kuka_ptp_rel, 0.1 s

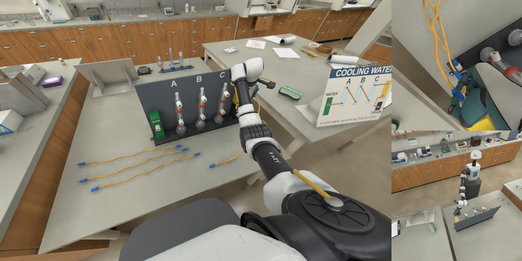R joints 52 25 63 0 -97 -125, 571 -559 264, 34 -80 -49, -8 50 -86, 3, tips 19 34 106, 18 58 108, 6 45 62, -10 43 55, -22 42 50. Torso joints 371. Base. Head -19 49. Camera 77 -31 708, 60 -22 -77, -33 -94 0

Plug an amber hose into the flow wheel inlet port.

PTP_REL {A1 0.92, A2 -0.37, A3 -1.66, A4 -0.75, A5 0.22, A6 -0.35}
GRIP(0.0)
